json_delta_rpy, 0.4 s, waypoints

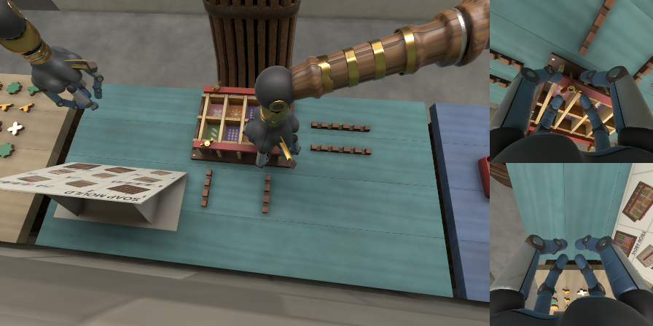R 426 -449 986, 1 0 -100, 71 -70 1, 28, tips 0 -24 178, 24 0 179, 0 24 179, -24 0 179. L 515 117 928, -1 0 -100, 95 -31 0, 59, tips 0 39 179, 38 0 179, 0 -39 179, -38 0 179. Base. Camera 804 115 1604, -32 -9 -94, -11 99 -6

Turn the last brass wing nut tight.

{"right": {"position": {"x": 0.3, "y": 0.6, "z": 0.1}, "rotation": {"roll": -0.3, "pitch": 0.0, "yaw": 0.4}, "thumb": {"thumb_x": 0.0, "thumb_y": 0.1, "thumb_z": 0.0}, "index": {"index_x": -0.3, "index_y": 0.0, "index_z": -0.2}, "middle": {"middle_x": 0.5, "middle_y": -0.3, "middle_z": -0.1}, "ring": {"ring_x": -0.1, "ring_y": 0.1, "ring_z": 0.0}}, "left": {"position": {"x": -14.3, "y": -6.6, "z": 3.4}, "rotation": {"roll": 0.1, "pitch": 0.1, "yaw": 6.0}, "grip": 0.31, "thumb": {"thumb_x": 0.0, "thumb_y": 0.6, "thumb_z": -0.1}, "index": {"index_x": 0.5, "index_y": 0.0, "index_z": 0.0}, "middle": {"middle_x": 0.2, "middle_y": -0.4, "middle_z": 0.0}, "ring": {"ring_x": -1.2, "ring_y": 0.2, "ring_z": 0.1}}, "base": {"forward": 0.0, "left": -0.1, "turn_left": 0.0}}
